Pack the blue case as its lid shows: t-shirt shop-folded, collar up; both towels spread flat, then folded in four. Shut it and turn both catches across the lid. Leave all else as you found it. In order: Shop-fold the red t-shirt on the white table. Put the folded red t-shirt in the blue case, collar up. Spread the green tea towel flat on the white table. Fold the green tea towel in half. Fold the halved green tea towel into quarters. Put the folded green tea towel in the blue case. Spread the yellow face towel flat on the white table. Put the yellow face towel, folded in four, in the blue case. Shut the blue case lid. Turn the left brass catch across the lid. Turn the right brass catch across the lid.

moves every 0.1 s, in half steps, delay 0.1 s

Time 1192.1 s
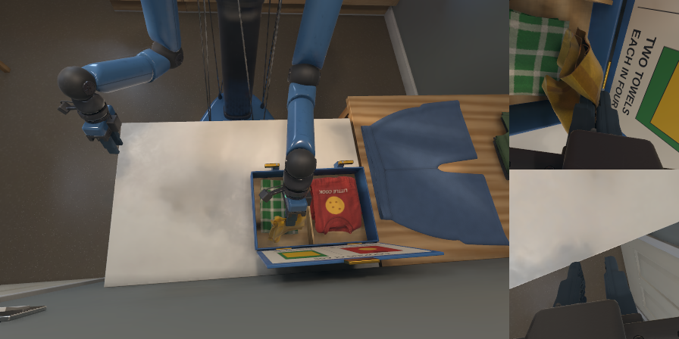C572 R406690328502595470497470405024e441672405 L540699273503585448505447415006e549664381

L501522502
L499524504
L499520509
L499514511
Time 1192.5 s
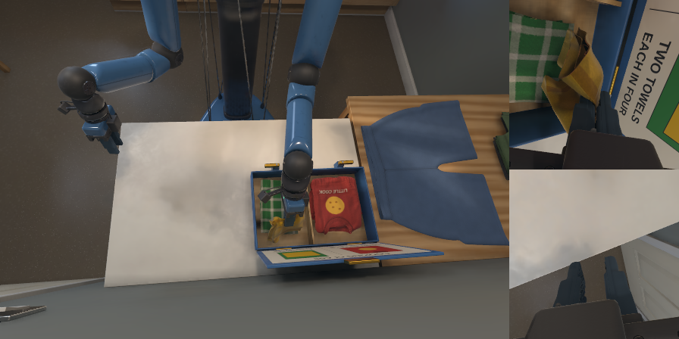C572 R406690328502595470497470405024e441672405 L540704273504585447505447415006e549664382

L499508517503500501500
L499506523504500501500
L498506528504500501500
L498504528504500501500
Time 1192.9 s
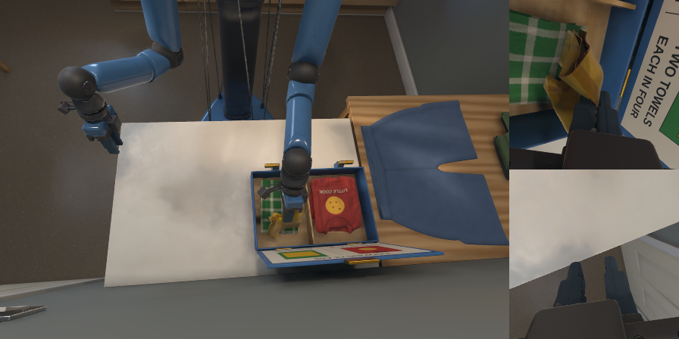C572 R406690328502595470497470405024e441672405 L539706278503586449505449414006e550666385

L498504528506500500500
L498508528506500500500
L498508526506500500500
L498508526506500500500
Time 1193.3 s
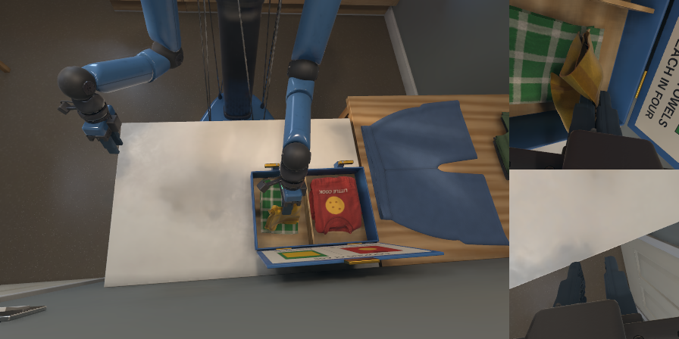C572 R406690328502595470497470405024e441672405 L539708284503588452506452412006e550667389

L500508525508500500500
L499510523508500500500
L498510521507500502500
L498512521509500501500
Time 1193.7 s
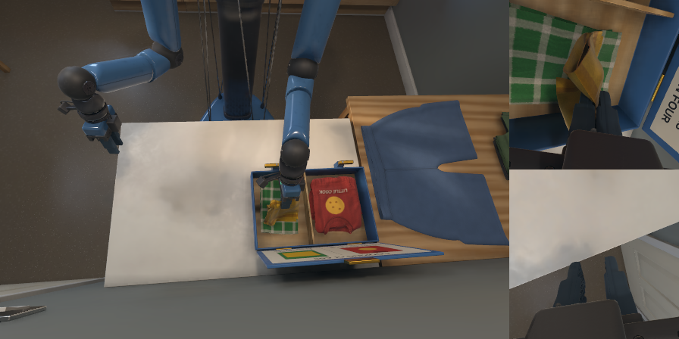C572 R406690328502595470497470405024e441672405 L539710289503590457506457410006e550668391

L500514519508500500500
L500516519508502500500
L500518519509500501500
L498516515509500501500
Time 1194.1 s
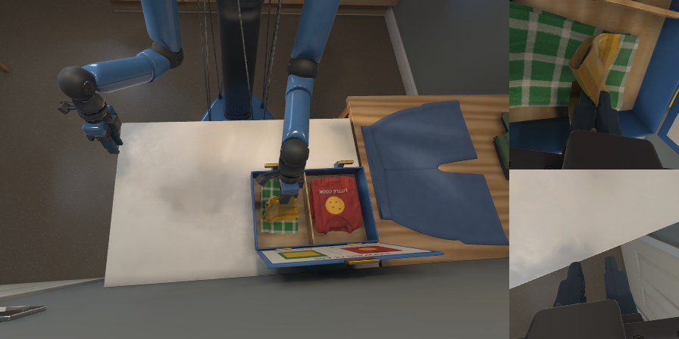C572 R406690328502595470497470405024e441672405 L538713293502593463505463407006e550669393

L500516513506500500500
L500516513506500500500
L500516513506500500500
L499514511504500501500
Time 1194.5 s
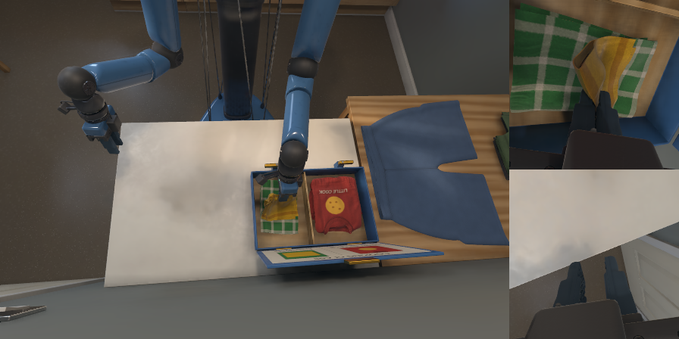C572 R406690328502595470497470405024e441672405 L538717296502595468506468405006e551669393

L499514509504500501500
L500514508504500501500
L500512506504500501500
L500512506504500501500
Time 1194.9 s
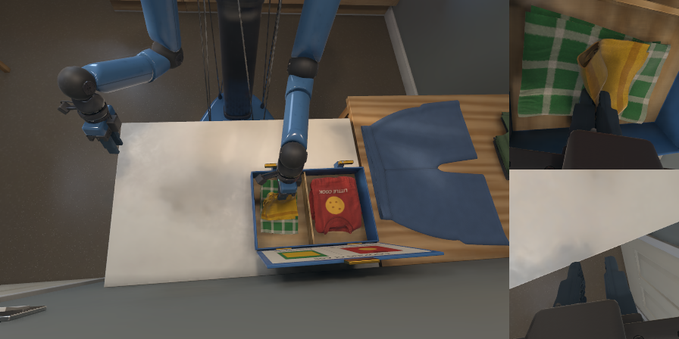C572 R406690328502595470497470405024e441672405 L538720298502596471506471404006e551669393

L499510504
L499510504502500499500
L500510506504500499500
L499510504
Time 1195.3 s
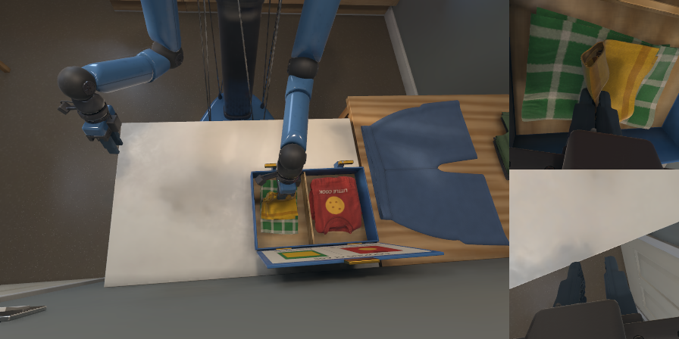C572 R406690328502595470497470405024e441672405 L538723299502596474506474404006e551669393

L499508503503500501500
L501508502
L501504502
hold
